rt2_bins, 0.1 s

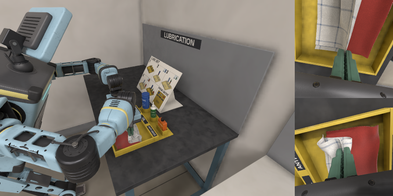R 523 -194 70, 1 0 -100, -99 -12 -1, 3. L 496 11 71, 0 1 -100, -99 -12 0, 3. Base. Camera 441 -744 629, 26 80 -53, 95 -32 -1

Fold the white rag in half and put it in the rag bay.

0 120 127 120 128 128 128 243 121 127 120 128 128 128 243 128 128 128
